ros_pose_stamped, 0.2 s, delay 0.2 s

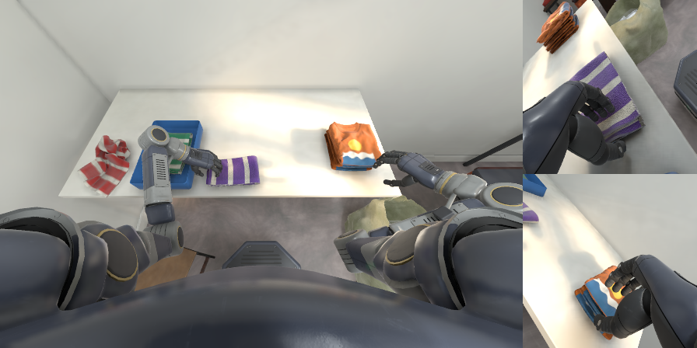R 359 -388 177, 32 19 -93, 81 46 37, 44, tips 15 17 125, 21 76 125, 4 76 126, -13 77 122, -28 79 109. L 430 212 39, 0 -1 -100, -4 100 -1, 46, tips 15 -16 124, 21 -77 125, 4 -78 125, -13 -78 121, -28 -79 109. Base. Head 0 62. Camera 97 -1 666, 47 0 -88, 0 -100 0
right_pose: {position: {x: 0.3588, y: -0.3878, z: 0.1772}, orientation: {x: 0.492, y: 0.850, z: 0.164, w: 0.095}}
right_gripper: {position: 0.0443}
right_thumb: {thumb_x: 0.0150, thumb_y: 0.0170, thumb_z: 0.1247}
right_index: {index_x: 0.0207, index_y: 0.0763, index_z: 0.1254}
right_middle: {middle_x: 0.0039, middle_y: 0.0763, middle_z: 0.1258}
right_ring: {ring_x: -0.0127, ring_y: 0.0769, ring_z: 0.1218}
right_little: {little_x: -0.0278, little_y: 0.0788, little_z: 0.1094}
left_pose: {position: {x: 0.4304, y: 0.2120, z: 0.0390}, orientation: {x: 0.020, y: -1.000, z: 0.006, w: 0.001}}
left_gripper: {position: 0.0461}
left_thumb: {thumb_x: 0.0151, thumb_y: -0.0163, thumb_z: 0.1243}
left_index: {index_x: 0.0211, index_y: -0.0771, index_z: 0.1252}
left_middle: {middle_x: 0.0039, middle_y: -0.0777, middle_z: 0.1255}
left_ring: {ring_x: -0.0127, ring_y: -0.0779, ring_z: 0.1214}
left_little: {little_x: -0.0281, little_y: -0.0795, little_z: 0.1092}
base: {forward: 0.0000, left: 0.0000, turn_left: 0.000}
head: {pan: -0.001, tilt: 1.081}

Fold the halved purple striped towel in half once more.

right_pose: {position: {x: 0.3589, y: -0.3879, z: 0.1771}, orientation: {x: 0.492, y: 0.850, z: 0.164, w: 0.094}}
right_gripper: {position: 0.0445}
right_middle: {middle_x: 0.0038, middle_y: 0.0759, middle_z: 0.1262}
left_pose: {position: {x: 0.4236, y: 0.2257, z: 0.0411}, orientation: {x: 0.020, y: -0.997, z: -0.081, w: 0.000}}
left_thumb: {thumb_x: 0.0151, thumb_y: -0.0159, thumb_z: 0.1244}
left_index: {index_x: 0.0206, index_y: -0.0775, index_z: 0.1255}
left_middle: {middle_x: 0.0045, middle_y: -0.0784, middle_z: 0.1253}
left_ring: {ring_x: -0.0126, ring_y: -0.0780, ring_z: 0.1213}
left_little: {little_x: -0.0284, little_y: -0.0789, little_z: 0.1095}
